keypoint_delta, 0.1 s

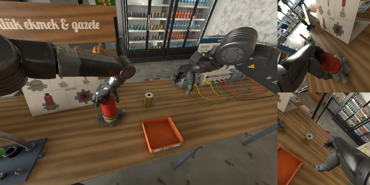R 206 255 355, 0 100 0, -31 0 95, 77, tips 15 1 124, 21 93 125, 4 93 125, -12 94 122, -27 95 107. L -158 356 349, 0 100 0, 100 0 8, 85, tips 16 3 124, 21 -98 125, 4 -97 126, -13 -95 122, -28 -93 108. Base. Camera 499, 1 64 77, 100 -2 0

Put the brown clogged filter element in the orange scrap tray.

R500500499498499505501499497i500500500m500500500r500500500l500500501 L501499498486501452511500551t499500500i500502500m500500500r500499500l500497498 B500500500
